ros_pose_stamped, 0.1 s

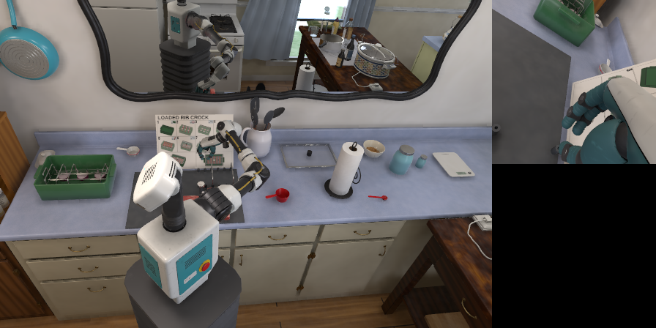R 448 -538 157, 9 11 -99, 77 63 14, 14, tips 15 32 124, 24 61 125, 6 61 126, -10 40 66, -22 39 59. Base. Camera -547 352 1312, 47 -58 -66, -73 -68 7
pose: {position: {x: 0.4476, y: -0.5378, z: 0.1571}, orientation: {x: 0.426, y: 0.902, z: 0.071, w: 0.017}}
gripper: {position: 0.0139}
thumb: {thumb_x: 0.0148, thumb_y: 0.0325, thumb_z: 0.1241}
index: {index_x: 0.0236, index_y: 0.0612, index_z: 0.1255}
middle: {middle_x: 0.0059, middle_y: 0.0615, middle_z: 0.1256}
ring: {ring_x: -0.0097, ring_y: 0.0401, ring_z: 0.0662}
little: {little_x: -0.0217, little_y: 0.0395, little_z: 0.0594}
base: {forward: 0.0000, left: 0.0000, turn_left: 0.000}

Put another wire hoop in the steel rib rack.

pose: {position: {x: 0.4244, y: -0.5556, z: 0.1305}, orientation: {x: 0.357, y: 0.930, z: 0.081, w: 0.027}}
gripper: {position: 0.0137}
thumb: {thumb_x: 0.0148, thumb_y: 0.0327, thumb_z: 0.1248}
middle: {middle_x: 0.0058, middle_y: 0.0615, middle_z: 0.1256}
ring: {ring_x: -0.0104, ring_y: 0.0405, ring_z: 0.0657}
little: {little_x: -0.0216, little_y: 0.0394, little_z: 0.0594}
base: {forward: -0.0001, left: 0.0000, turn_left: 0.000}
